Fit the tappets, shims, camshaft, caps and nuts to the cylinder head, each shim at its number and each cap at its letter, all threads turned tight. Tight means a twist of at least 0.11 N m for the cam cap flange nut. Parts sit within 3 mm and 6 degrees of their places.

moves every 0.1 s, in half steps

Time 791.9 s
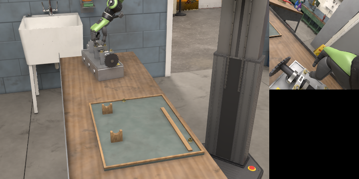C526 R448628662499600502413500450009t515530625i515564625m506543574r490540566e507522698

R500500497 B502500563
B503500569
R503498497 B503500573
B503500576
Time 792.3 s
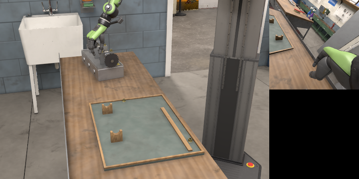C526 R449628624498600502425500434009t515530625i515564625m506543574r490540566e499522671

B503500579
B504501583
B503501584
B503501584
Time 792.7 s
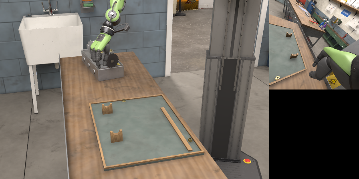C526 R459628586498600502441500420009t515530625i515564625m506543574r490540566e498522637

B503501586
B504501586
B503501584
R501500498 B503501582
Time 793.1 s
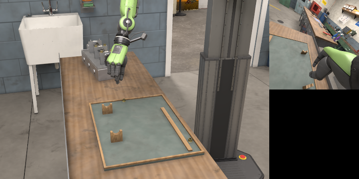C526 R484628539497600501465500406009t515530625i515564625m506543574r490540566e505522603

B503501579
B503501576
B503501572
B502501569
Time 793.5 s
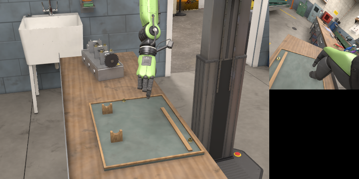C526 R509628510497600501485500401009t515530625i515564625m506543574r490540566e519522575

B502501564
B502501559
R499498502 B502501552
R499500502 B501501545
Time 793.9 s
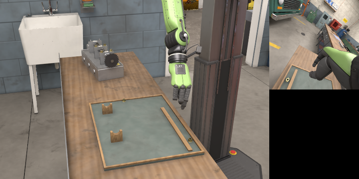C526 R539628488497600500505500400009t515530625i515564625m506543574r490540566e533522556

B501501538
B501501532
R499498502 B501501524
R499500502 B500501516
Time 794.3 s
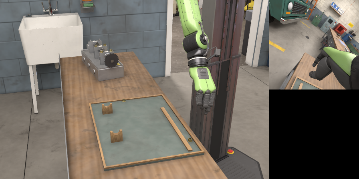C526 R555628479497600500515500401009t515530625i515564625m506543574r490540566e543522547

R496500502 B500501508
hold
hold
hold
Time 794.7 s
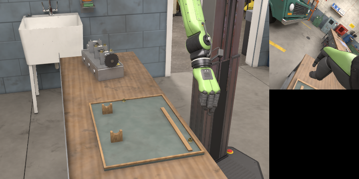C526 R556628479497600500516500401009t515530625i515564625m506543574r490540566e544522546

hold
B500500500
Rt500498500i500503500
Rt500489502i499514502
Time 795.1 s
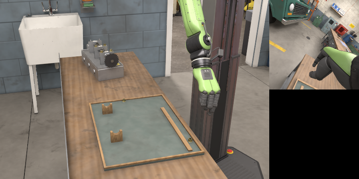C526 R556628479497600500516500401009t515530625i515564625m506543574r490540566e544522546

Rt500476502i499521502
Rt501469500i499534499
Rt500469497i500522498
Rt500480497i501515498
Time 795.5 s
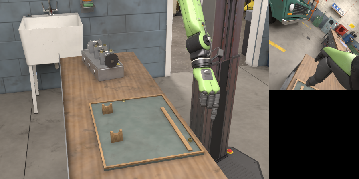C526 R556628479497600500516500401049t515504626i514592627m506543574r490540566e544522546

Rt500488497i501510497
Ri501507498
Rt500499500i500499500
R498508509497508503500t500509501i500491500
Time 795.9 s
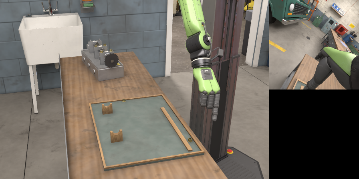C526 R556628479497600500516500401070t515488623i515602625m506543574r490540566e544522546

R492518525492518506500t500516501i500490500
R487522536489526509500t500513501
R488520542488528511500t500508499i500491489
R488514545490528512500t500503497i500488483
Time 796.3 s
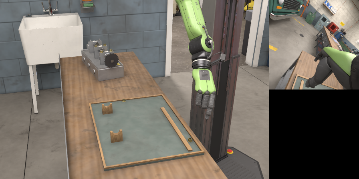C526 R554632483492600495502495400049t515503625i515590625m506543574r490540566e541525549

R488510548490528512500t500507492i501489483
R490506542491524511500t500511484i501490490
R493502533493518508500t500510484i501490497
R495500522496510505500t500510489i501490500
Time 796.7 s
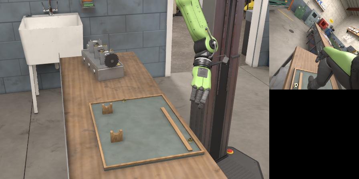C526 R551634493482598489483486402030t516514611i517573607m506543574r490540566e539526551

R498500511497504503500t501510495i500495500
Rt501511498i500497500
R500500500t500500499
Rt500495500i500499500
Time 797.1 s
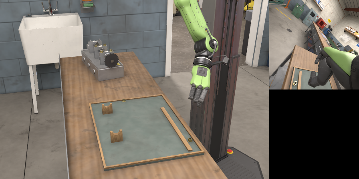C526 R551634495481597489482485403016t517524606i517568608m506543574r490540566e538528553

Rt500499500i500499500
hold
hold
Rt501505500
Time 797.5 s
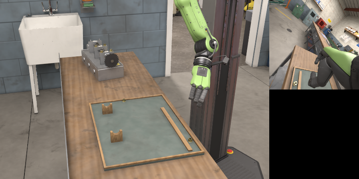C526 R551634494481597489482485403017t516523606i517567608m506543574r490540566e538528553

R499500502t500501500i500498500
R489506506501504498500t501502500i500499500
R477512512503506500500i500498500
R475512513503506500500t500501500i500501500
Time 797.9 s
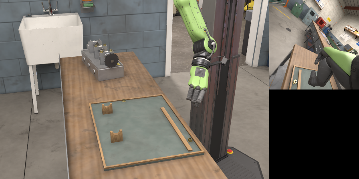C526 R549635496481598490479486403014t517526606i517566608m506543574r490540566e538528553

Rt500502500
R497502503t500501500i500501500
hold
hold
R500502500
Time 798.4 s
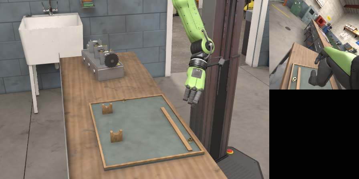C526 R547636497481598491478487403013t517527606i517567608m506543574r490540566e538528553

R500510500e503510497
R500524500e503524497
R500540500e495542506
R500554500e476574537
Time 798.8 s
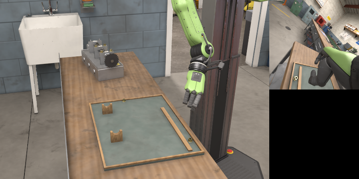C526 R547639497481598491478487403013t517527606i517567608m506543574r490540566e537533554

R500558500e466598561
R502554501e479582540
R501548498e493560515
R504546495e500546500
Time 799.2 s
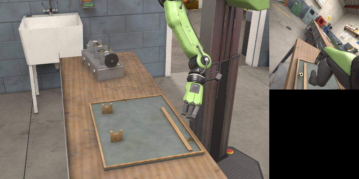C526 R546652497481598490479486403013t517527606i517567608m506543574r490540566e533549561

R504548495e499548502
R503546497e501540496
R500544500e505534488
R500538500e530498447
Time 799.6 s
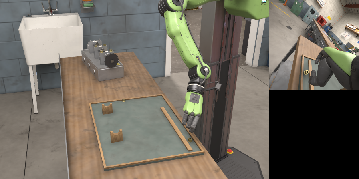C526 R547661497481598490479486403013t517527606i517567608m506543574r490540566e534559560

R501526498e534488442
hold
hold
hold
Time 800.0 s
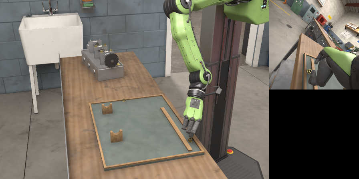C526 R547665496481598491478487403013t517527606i517567608m506543574r490540566e538557553

hold
hold
hold
R502506501e500506500
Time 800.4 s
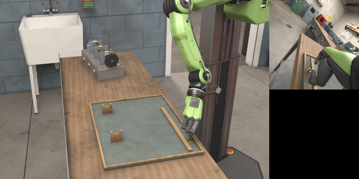C526 R547665497481598491478487403013t517527606i517567608m506543574r490540566e538557553

R502512501e500512500
R500510500e500512500
R500504500e501504498
hold
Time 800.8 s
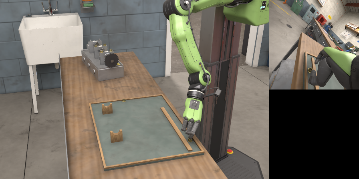C526 R547667497481598491478487403013t517527606i517567608m506543574r490540566e538559553

hold
R500512500508496491500
R497524500514490480500
R496526499515486476500
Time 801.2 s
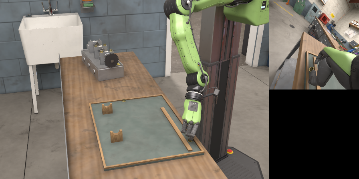C526 R547669497487599496481493402013t517527606i517567608m506543574r490540566e538559553

R497520500511486475500
R500510500506492484500
hold
hold
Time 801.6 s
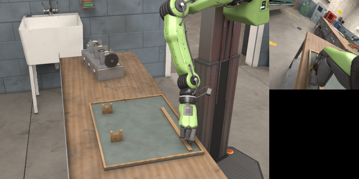C526 R547672497499600501487501401013t517527606i517567608m506543574r490540566e535562557

Rt500504500i500496500
Rt500505500i500495500
hold
Ri501495500
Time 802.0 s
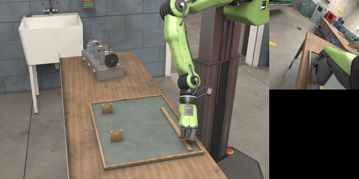C526 R547672497499600501487501401008t517531606i518563608m506543574r490540566e535562557

R500500500i501495500
Rt500501500i501495500
Rt500502500i500495500
Rt500503500i500495500
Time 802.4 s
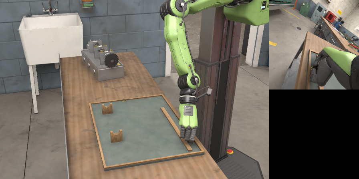C526 R547672497499600501486500401003t517533606i519558608m506543574r490540566e535562557

Rt500499500i500499500
Rt501502499i501497498m500500499r500500499
Rt501504497i501496496m500500497r500500497
Rt501504498i501497497
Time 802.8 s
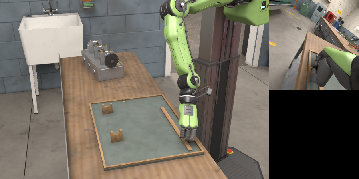C526 R547672497499600501486500401003t518533606i519557608m506543574r490540565e535562557

Rt500504498i501495497m500500497r500500497
Rm500500497r500500497
Rm500500497
Rm500500497r500500497
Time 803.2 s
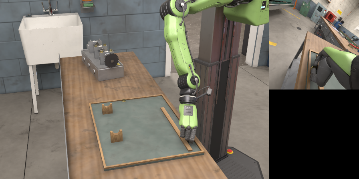C526 R547672497499600501486500401002t518534606i519558608m506543570r490540561e535562557

R500490500e500490500
R500474500i501494497m500500497r500501497e500474500
R502458501e503458497
R502450501t499504498m500500497r500501498e503452497
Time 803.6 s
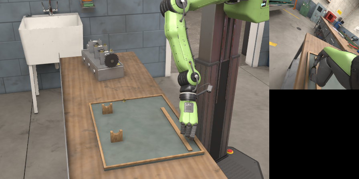C526 R547667497499600501486501401002t518534606i519557608m506543566r490541558e535557557

R500454503e499456502
R499466502m500501498r500501499e498468506
Re497486503
hold
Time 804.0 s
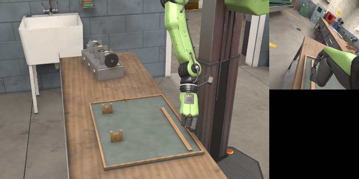C526 R547660497499600501486500401002t517534606i519557608m506544564r490542557e535550557

Rt500504498m500501499r499501499
hold
hold
hold
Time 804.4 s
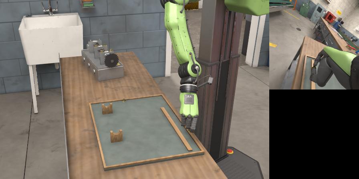C526 R547660497499600501486500401003t517534607i519557608m506545563r489543556e535550557

R491498498
R472498489
R449498483
R430496480498500499500
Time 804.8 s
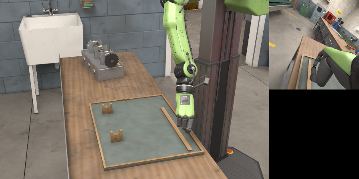C526 R541660495499600501487500401003t517534607i519557608m506545563r489543556e535551558

R424492484
R433492489
R457494495
R481498497
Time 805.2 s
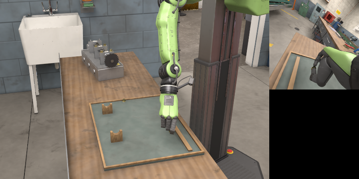C526 R528659492500600500486500401003t517534607i519557608m506545563r489543556e533553561

hold
hold
hold
R502502501
R502516501e499516502
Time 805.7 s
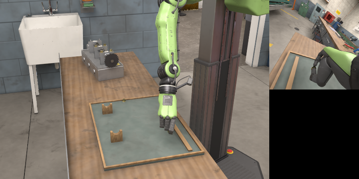C526 R527659492500600500486500401003t517534607i519557608m506545563r489543556e533553561

R500532500e499534502
R500546497e498550506
R500550497e498552506
R500546500e499546502
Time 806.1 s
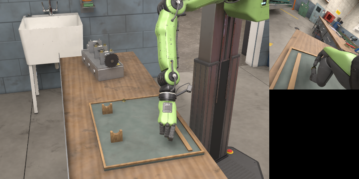C526 R527667492500600499487499401003t517534607i519557608m506545563r489543556e533562562

R501534498e501532496
hold
Rt501505497i500495498
R500500503
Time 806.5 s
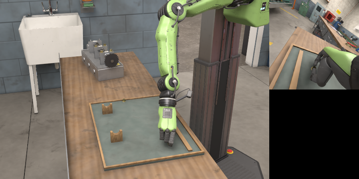C526 R527672492500600500486500401003t517534606i519557608m506545563r489543556e533566561

hold
hold
Rt500502499i500497499
Rt499500500i500499500
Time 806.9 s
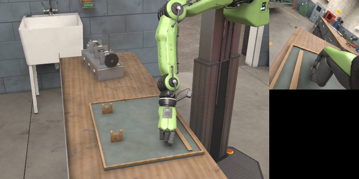C526 R527672492499600500486500401003t518534606i518557608m506545563r489543556e533566561

Rt500498500i500502500
Rt500496501i500503500
Rt500495501i499505500
Rt500497500i499506500m500499504r500499503
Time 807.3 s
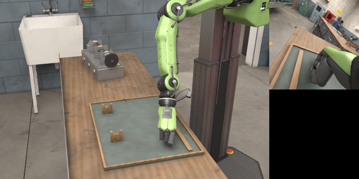C526 R527672492500600500486500401008t517530607i518560608m506545563r489543556e533566561

Rm500499506r501498506
Rr501498508
Rm500500506r501498506
Rm500500505r500499504
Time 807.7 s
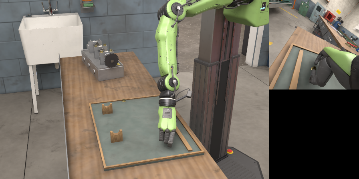C526 R527672492500600500486500401011t517529607i517565608m506544570r490540564e533566561

Rm500499505r500500503
R500500500m500500502
Rm500500502
R500496500
R500482500e500484500
